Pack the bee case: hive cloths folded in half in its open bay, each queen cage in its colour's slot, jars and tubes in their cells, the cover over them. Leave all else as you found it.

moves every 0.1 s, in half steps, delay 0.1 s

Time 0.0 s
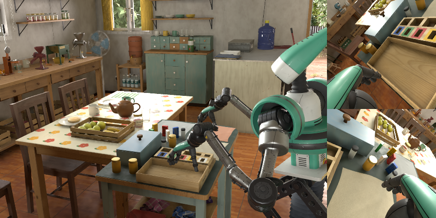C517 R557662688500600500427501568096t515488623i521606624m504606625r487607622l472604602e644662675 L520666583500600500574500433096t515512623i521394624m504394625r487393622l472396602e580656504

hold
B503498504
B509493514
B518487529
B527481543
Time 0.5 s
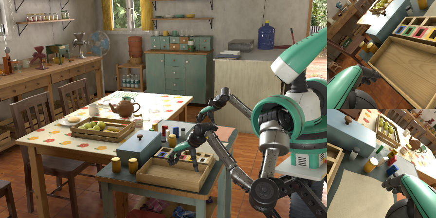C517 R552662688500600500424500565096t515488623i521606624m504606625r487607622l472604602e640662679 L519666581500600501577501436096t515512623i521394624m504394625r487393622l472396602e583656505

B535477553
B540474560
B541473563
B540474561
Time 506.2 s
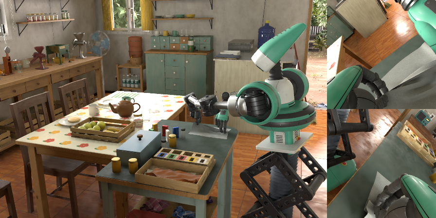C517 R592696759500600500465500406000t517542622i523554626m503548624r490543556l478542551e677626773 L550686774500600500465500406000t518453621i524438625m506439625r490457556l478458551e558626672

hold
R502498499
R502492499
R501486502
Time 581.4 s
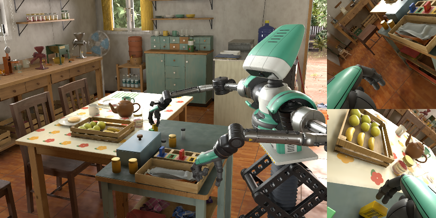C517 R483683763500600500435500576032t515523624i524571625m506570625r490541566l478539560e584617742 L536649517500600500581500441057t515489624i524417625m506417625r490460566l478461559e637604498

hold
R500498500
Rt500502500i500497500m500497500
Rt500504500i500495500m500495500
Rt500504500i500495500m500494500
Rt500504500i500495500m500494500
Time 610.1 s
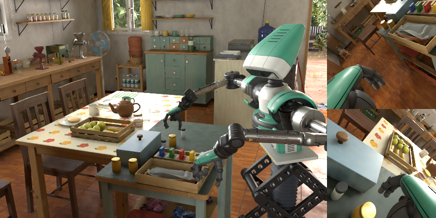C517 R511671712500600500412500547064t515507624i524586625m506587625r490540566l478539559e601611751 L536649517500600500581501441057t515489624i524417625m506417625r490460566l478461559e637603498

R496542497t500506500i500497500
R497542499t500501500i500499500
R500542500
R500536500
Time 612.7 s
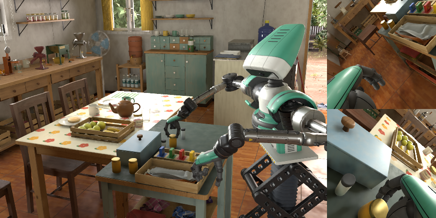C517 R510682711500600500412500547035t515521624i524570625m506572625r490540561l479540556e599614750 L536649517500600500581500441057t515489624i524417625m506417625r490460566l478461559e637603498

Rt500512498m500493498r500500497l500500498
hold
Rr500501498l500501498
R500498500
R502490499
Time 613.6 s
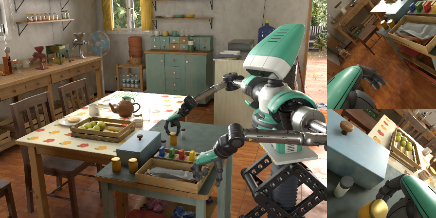C517 R510677711500600500412500547035t515521624i523569626m507572625r490541557l478542551e600613750 L536649517500600500581500441057t515489624i524417625m506417625r490460566l478461559e637603498

R506448484t500515497i500493498m499493498
R509448473t501517497i499492498m499492498r500501499e492484497
R512456461t501518496r500501499
R513468449500498500500i499492498
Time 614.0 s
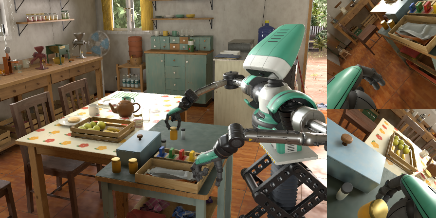C517 R511667706499600500412500547034t515521624i524569625m506572625r490542556l478542551e599610750 L536649517500600500581500441057t515489624i524417625m506417625r490460566l478461559e637604498

R513484440500496500500m500491497
R513490427500494500500
R513492416500494500500
R513494412500494500500
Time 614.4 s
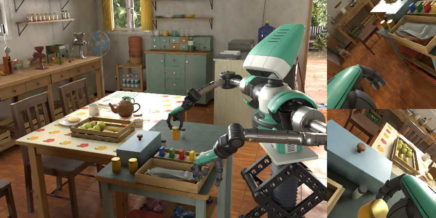C517 R514665692499600500410499544034t515521624i524569625m506572625r490543556l478542551e591610747 L536649517500600500581500441057t515489624i524417625m506417625r490460566l478461559e637604498

R511496412499494498500
R508496420499494498500e447496468
R504498431500494500500e450494466
R501500446
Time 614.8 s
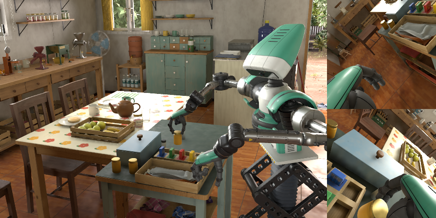C517 R516664675500600500409500540034t515521624i524569625m506572625r490543556l478542551e580610740 L536648517500600500581500441057t515489624i524417625m506417625r490460566l478461559e637603498

R499504456500498500500
R496504464500498500500
R496508469
R497510475500498500500
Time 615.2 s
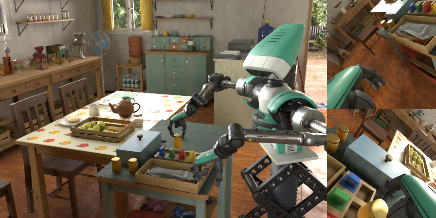C517 R515665667500600500408500539034t515521624i524569625m506572625r490543556l478542551e574611735 L536649517500600500581500441057t515489624i524417625m506417625r490460566l478461559e637604498

R497510479
R497508488
hold
hold
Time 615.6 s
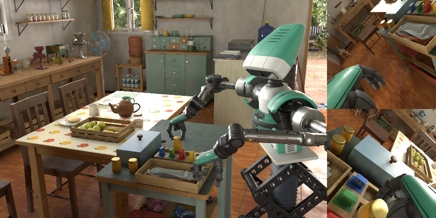C517 R514667664500600500408500539034t515521624i524569625m506572625r490543556l478542551e572612733 L536649517500600500581500441057t515489624i524417625m506417625r490460566l478461559e637604498

hold
R500502500
R500508500498500501500
R500512500
R501512502
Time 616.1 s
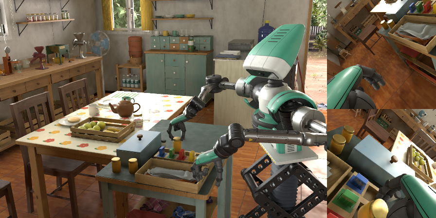C517 R514668664500600500408500539034t515521624i524569625m506572625r490543556l478542551e572612733 L536649517500600500581500441057t515489624i524417625m506417625r490460566l478461559e637604498

R500512500
R500512500
R500510500
R500508500
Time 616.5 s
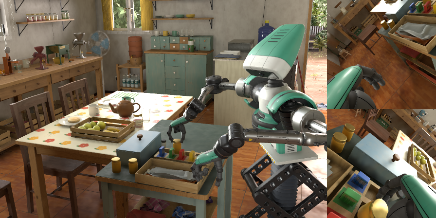C517 R514671664500600500408500539034t515521624i524569625m506572625r490543556l478542551e572613733 L536649517500600500581500441057t515489624i524417625m506417625r490460566l478461559e637604498

R500504500
hold
hold
R500506500
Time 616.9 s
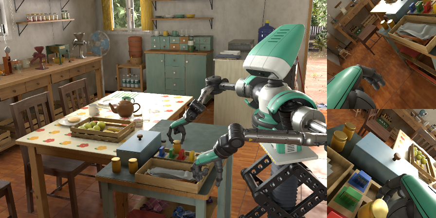C517 R514672664500600500408500539034t515521624i524569625m506572625r490543556l478542551e572614733 L536649517500600500581500441057t515489624i524417625m506417625r490460566l478461559e637604498

R500512500
R502516499
R502518499
R501520502
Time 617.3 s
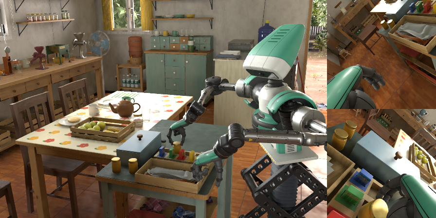C517 R514675664500600500408500539034t515521624i524569625m506572625r490543556l478542551e572615733 L536649517500600500581500441057t515489624i524417625m506417625r490460566l478461559e637604498

R501518502
R500516500e499500498
R502516499
hold
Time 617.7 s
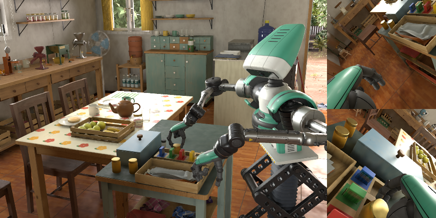C517 R514678664499600500408499539034t515521624i524569625m506571625r490543556l478542551e572615732 L536648517499600500581501441057t515489624i524417625m506417625r490460566l478461559e637603498

hold
R501514502
hold
hold
hold
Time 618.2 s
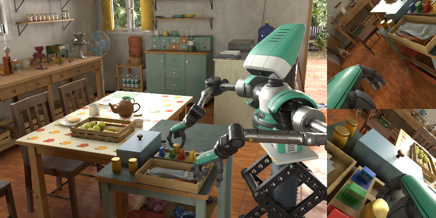C517 R514678664499600499408499539034t515521624i524569625m506571625r490543556l478542551e572616732 L536649517499600500581501441057t515489624i524417625m506417625r490460566l478461559e637603498

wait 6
Rt501513498i499494499m500494499
Rt500504500i500498500m500498500
Rt500499500i500501500m500501500
Rt500499500i500501500m500501500
Rt500498500i500502500m500502500
Rt500498500i500502500m500502500
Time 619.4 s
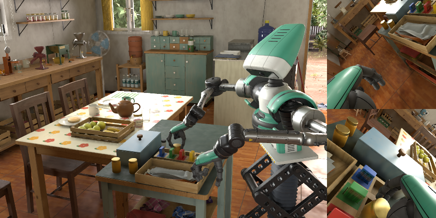C517 R514679664499600500408500539038t514519624i524570625m506573625r490543556l478542551e572616732 L536649517500600500581500441057t515489624i524417625m506417625r490460566l478461559e637603498

R502502499
Ri500501500m500500499
Ri500502500m500501500
Rt500497500i500506500m500503500r500498503l500499501
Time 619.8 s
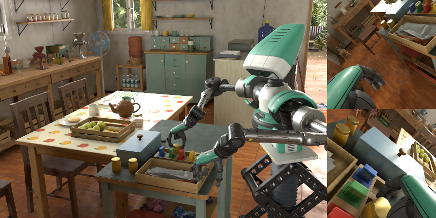C517 R514680664499600500408500539041t514518624i524572625m506574625r490543556l478542551e571616732 L536648517500600500581501441057t515489624i524417625m506417625r490460566l478461559e637603498

Rm500504501r500498506l501498505
Rr500499505l500498504
Rt501499500r500500503l501498506
Rr500500502
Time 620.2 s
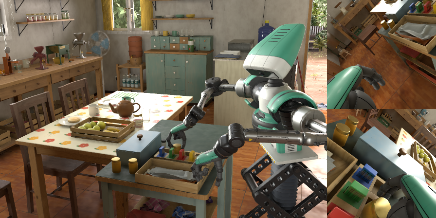C517 R514680664499600500408500539048t514515624i524578625m506578625r490541561l478540555e571616732 L536648517500600500581500441057t515489624i524417625m506417625r490460566l478461559e637603498

Rt501498500i499502500m500502500r500500502l501499504
Rt500497500i499503500m500503500r500500502
Rr500500502
Rr500500502
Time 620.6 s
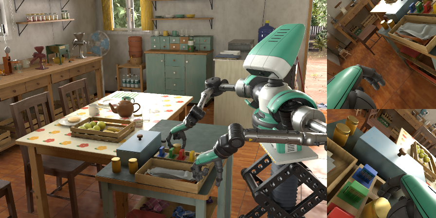C517 R514680664499600500408500539052t515513624i523580625m506580625r490541563l479539559e571616732 L536649517500600500581500441057t515489624i524417625m506417625r490460566l478461559e637603498

Rr500500502
hold
Rr500499501
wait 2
R500484500
R501468502
R501460502501498502500
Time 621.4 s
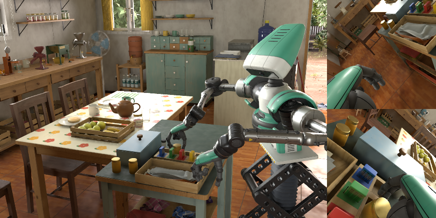C517 R514678664499600500408500539054t515512624i523581625m506581625r490540566l479539559e572615733 L536649517500600500581500441057t515489624i524417625m506417625r490460566l478461559e637603498

R500462500500494500500t500501500
R498464505500486500500
R494466512500476500500m500499500
R490466520500468500500t500501500i500499500
